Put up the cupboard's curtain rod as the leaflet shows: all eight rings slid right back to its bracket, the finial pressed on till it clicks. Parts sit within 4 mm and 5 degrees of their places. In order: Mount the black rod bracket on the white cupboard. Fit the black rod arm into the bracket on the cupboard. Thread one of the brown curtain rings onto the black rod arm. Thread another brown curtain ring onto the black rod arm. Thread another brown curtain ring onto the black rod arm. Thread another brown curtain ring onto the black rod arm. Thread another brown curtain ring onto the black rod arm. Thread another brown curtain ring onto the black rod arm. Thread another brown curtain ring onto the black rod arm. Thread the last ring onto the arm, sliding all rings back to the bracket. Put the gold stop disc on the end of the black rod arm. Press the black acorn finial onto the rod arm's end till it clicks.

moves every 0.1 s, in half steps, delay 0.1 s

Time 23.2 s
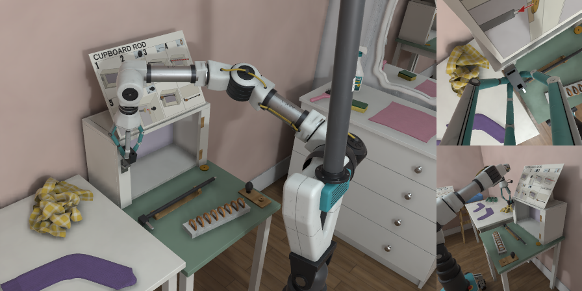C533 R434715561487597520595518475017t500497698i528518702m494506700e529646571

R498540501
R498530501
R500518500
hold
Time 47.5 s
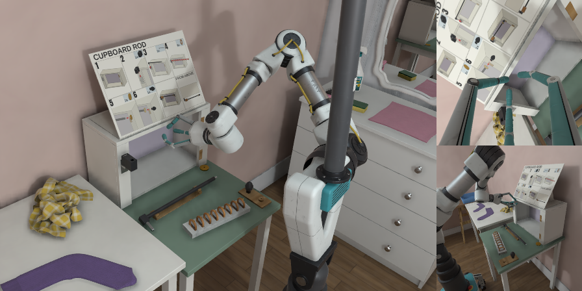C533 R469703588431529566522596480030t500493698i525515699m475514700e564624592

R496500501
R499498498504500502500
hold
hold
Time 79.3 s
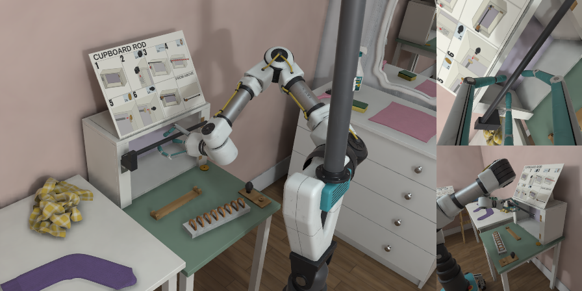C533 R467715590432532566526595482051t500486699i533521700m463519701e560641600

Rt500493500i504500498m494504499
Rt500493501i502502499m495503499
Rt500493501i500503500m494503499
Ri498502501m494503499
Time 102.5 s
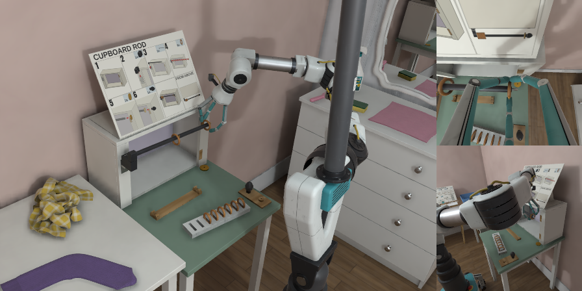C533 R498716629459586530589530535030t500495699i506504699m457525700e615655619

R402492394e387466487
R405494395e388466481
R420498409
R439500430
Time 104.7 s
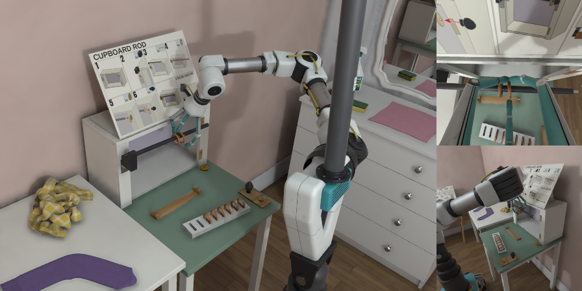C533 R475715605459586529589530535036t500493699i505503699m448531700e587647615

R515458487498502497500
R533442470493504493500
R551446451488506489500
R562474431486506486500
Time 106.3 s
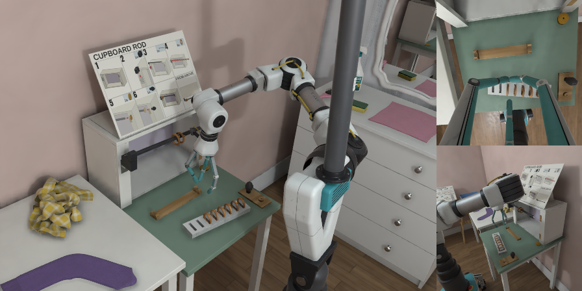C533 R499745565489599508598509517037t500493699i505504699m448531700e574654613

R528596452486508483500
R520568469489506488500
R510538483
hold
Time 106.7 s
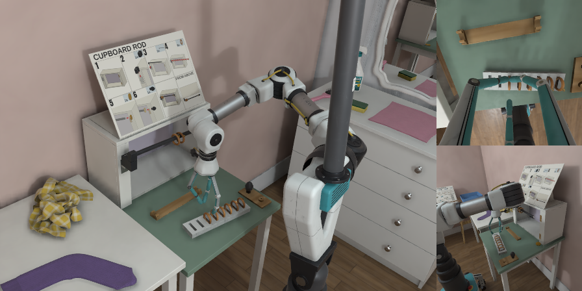C533 R503760557499600501599501513037t500493699i505504699m448531700e568663612

R502504496499500498500
hold
R501498497
R501500497
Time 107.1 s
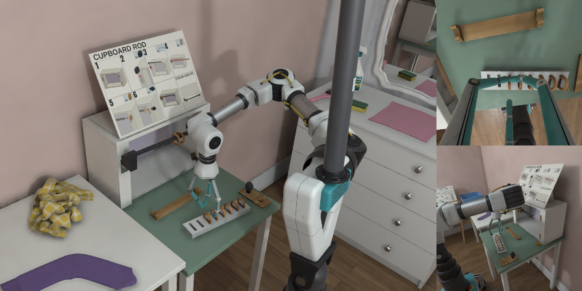C533 R504762556500600500599500512037t500493699i505504699m448531700e568664612

R499516498
R498534501
R498548501
R499550498e492524498
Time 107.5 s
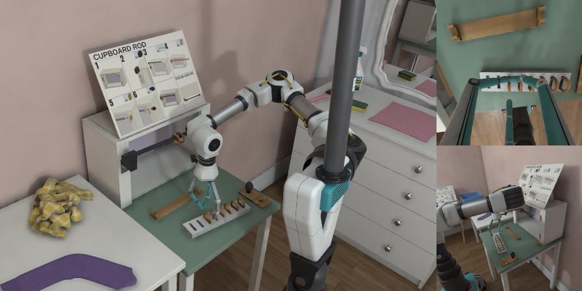C533 R504765556500600500599500512037t500493699i505504699m448531700e567666612

R501540494
R503524493
R503512493
hold
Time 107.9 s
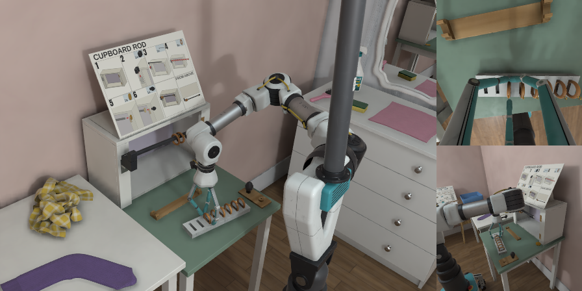C533 R504772556500600500599500512037t500493699i505503699m448531700e566669612

hold
Rt500501500
Ri500499500
Rt500502500
Rm509494500
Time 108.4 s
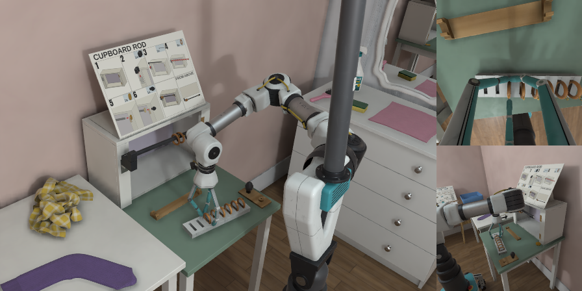C533 R504772556500600500599500512037t500493700i506503700m448531700e566669612

Rt500502500i499500500
Ri498500499m509495500
Ri497500499m506497500
Rt500501499m509495500
Ri496499498
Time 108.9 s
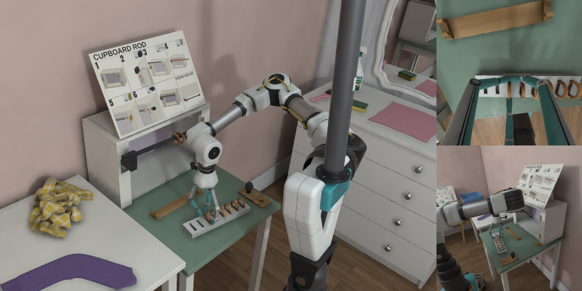C533 R504772556500600500599500512030t500494700i506503700m456526700e566669612

Rt500499498m509494499
hold
hold
hold
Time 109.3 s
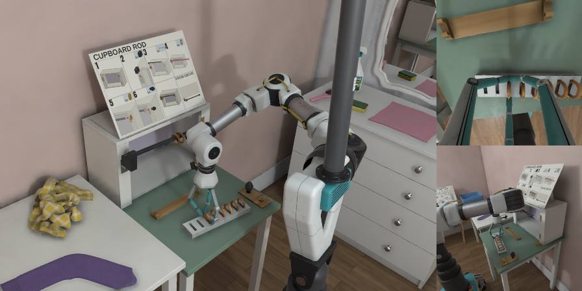C533 R504772556500600500599500512030t500492699i506503699m457524700e566669612

R500480500
R500456500
R501422502503498505500
R504398507508496509500
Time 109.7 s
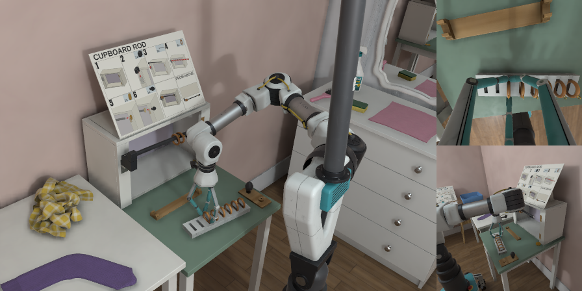C533 R504770556500600500599500512030t500491699i506503699m457524699e566668612

R510392532511494512500
R515400562513494513500
R522416594513494513500e603458527
R525426613513494513500e616470528
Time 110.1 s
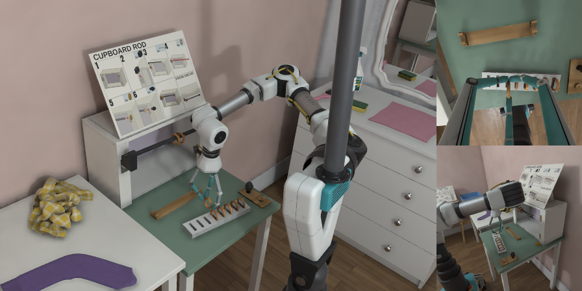C533 R505755560494600505599505515030t500491699i506503699m457524699e573660614

R527432622513496513500e623478526
R527434626513496513500e623488521
R526434627513494513500e619496516
R526436627514494514500e618498510
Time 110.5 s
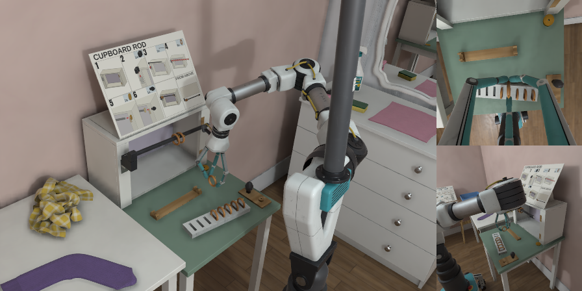C533 R508743580486598511598511518030t500491699i506503699m458524699e592655618

R526436627514494514500
R527436626514496514500
R526436627514496514500
R527436629514496514500
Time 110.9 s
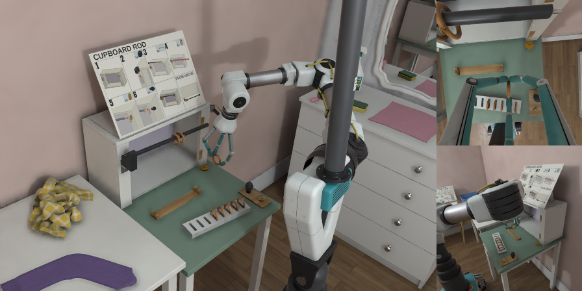C533 R511734601478596517596518522030t500491699i506503699m458524699e610655619

R526436627516494513500
R522438622515494512500
R506446609515494512500
R486452594516496513500e525500495
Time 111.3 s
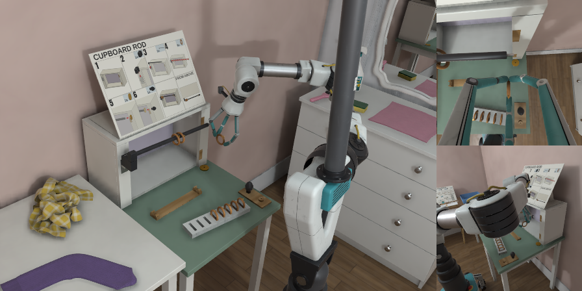C533 R515724622470593523594523526030t500491699i506503699m458524699e624658619

R461462572516496513500
R446470553516496513500
R454480531
hold
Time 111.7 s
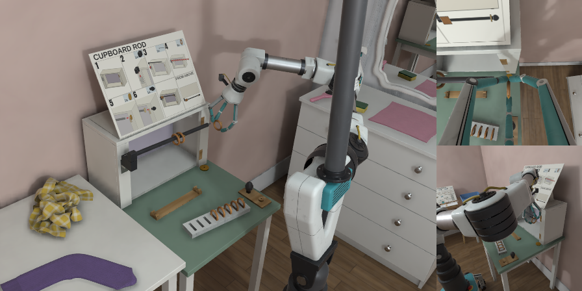C533 R510717636464588530591527531030t500491699i506503699m458524699e625657618

hold
hold
R499498496501500502500
hold
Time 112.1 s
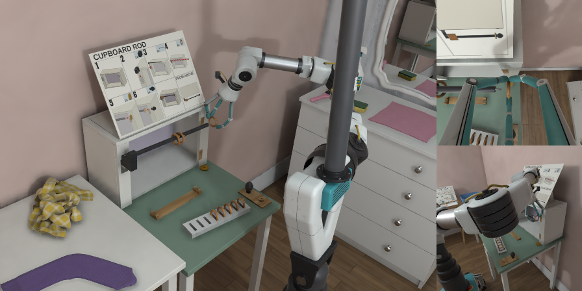C533 R507716638461587532590528532030t500491699i506503699m458524699e623657618

R501498497
R499498496
R490498485
R475498471
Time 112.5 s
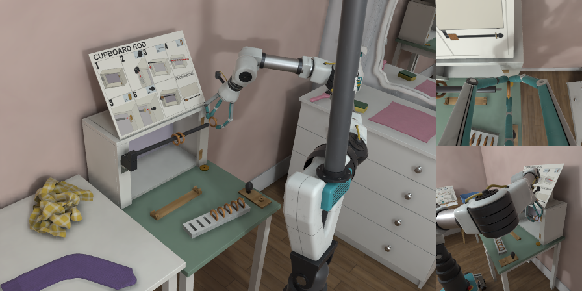C533 R506716638461586532590529532030t500491699i506503699m458524699e623657618

R457496450
R439494435
R426494419
R414492408e405466494
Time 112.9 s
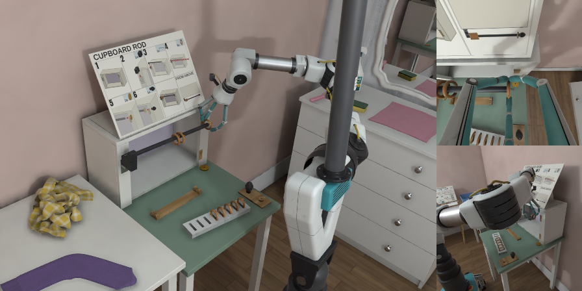C533 R500716631461586532590529532030t500491699i506503699m458524699e617655619

R409492400e394464489
R407492398e392462483
R421496411e404474483
R439502430
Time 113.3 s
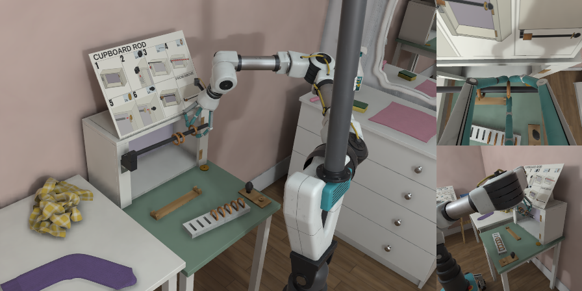C533 R485715616461586532590528532030t500491699i506503699m458524699e601649617

R462502458
R483502478
hold
hold
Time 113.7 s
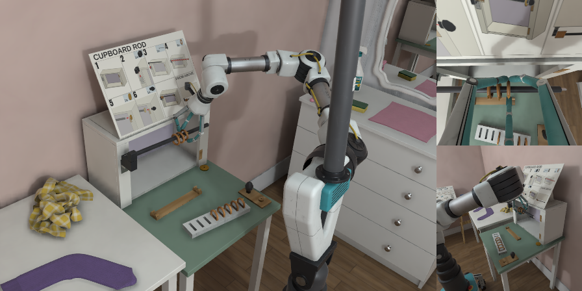C533 R479716609461586532590529532030t500491699i506503699m458524699e591647615

hold
hold
Rt500503501i499501501m491505500
hold
Rt500503501i498501501m491505500
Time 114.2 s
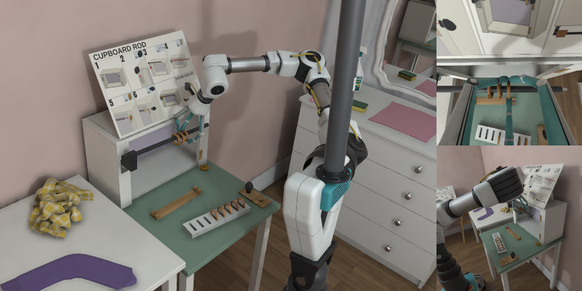C533 R479716609461586532590529532033t500493699i506504700m453526700e591647615

Ri499500500m494504499
Ri500499500m498502500
Rt500500499
Rm501499500
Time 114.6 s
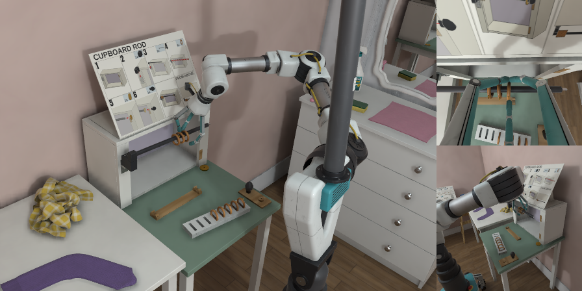C533 R479716609461586532590529532037t500494700i505504700m446531699e591647615

Rt500499500m501499500
hold
hold
Ri500500499
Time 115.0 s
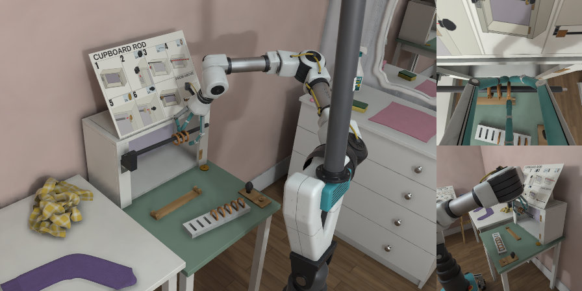C533 R479716609461586532590529532037t500493700i505504700m447530699e591647615

R501494497500502500500
R507476493499502498500
R514458486495502496500
R532446469493502493500
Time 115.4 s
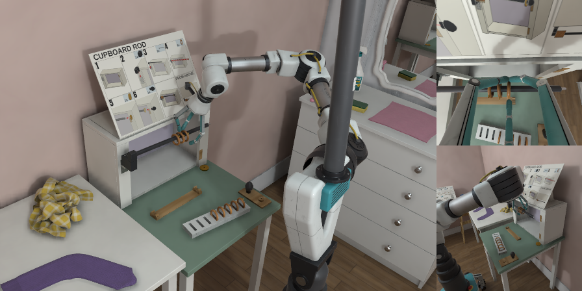C533 R480715609462587532591529531037t500493700i505504699m447530699e591647615

R551446451488504489500
R565474432486506486500
R569508420484506484500
R561548415483506482500e503510505
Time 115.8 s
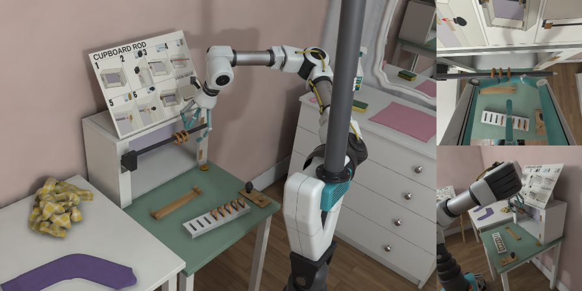C533 R488708601467590527593525528037t500493700i505504699m447530699e593644614

R550576416483506482500e488514503
R542594416483506482500
R535602416483506482500
R535606416483506482500
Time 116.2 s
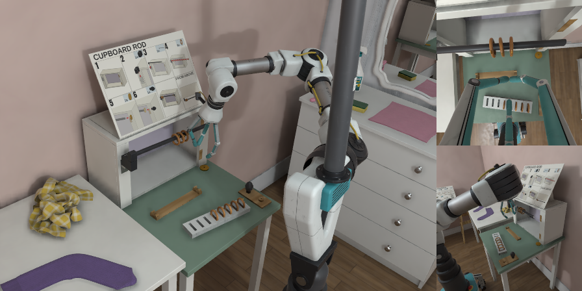C533 R496720588476595520595519523037t500493700i505504699m447530699e592645615

R535608416483506482500
R536608418483506482500
R536608418484506484500e455548501
R534608422484506484500e457546500
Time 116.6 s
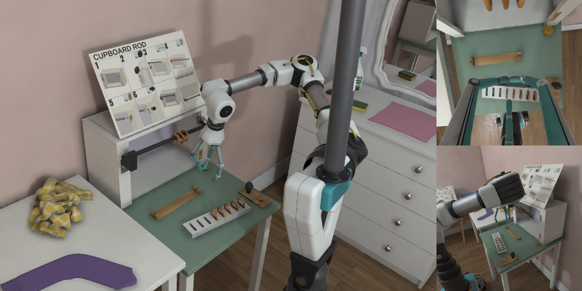C533 R503738575486598512598511518037t500493700i505504699m447530699e585651615

R532606426484506484500
R534604439483506482500
R530596451486506483500
R521570471489506488500
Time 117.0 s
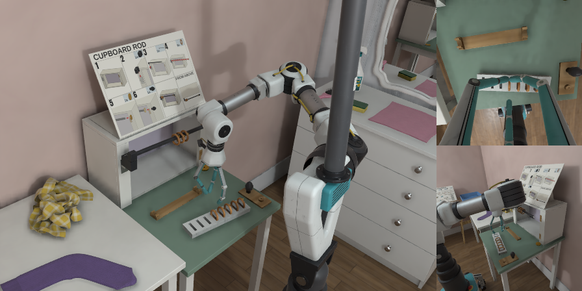C533 R508755563496600504599504514037t500493700i505504699m447530699e578658615

hold
hold
hold
R502500496
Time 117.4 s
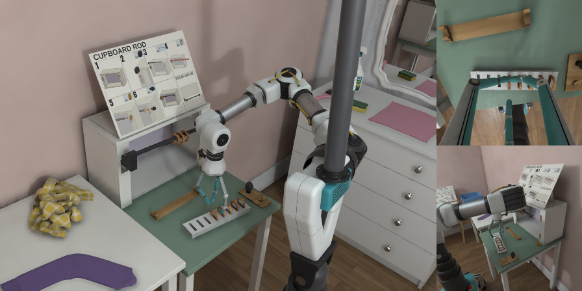C533 R510762561500600500599500512037t500493700i505504699m447530699e575664615

hold
R501502497
R497516499
R496534501499498498500
R496548501
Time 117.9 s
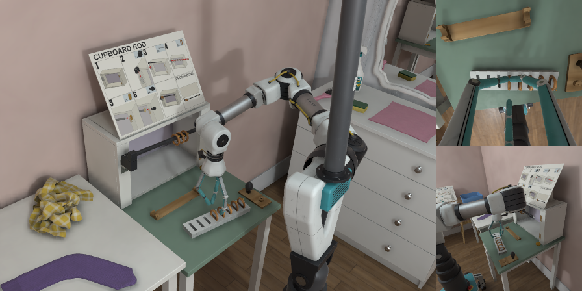C533 R510763561500600500599500512037t500493700i505504699m447530699e575664615

R497550499
R501540497
R506526494
hold
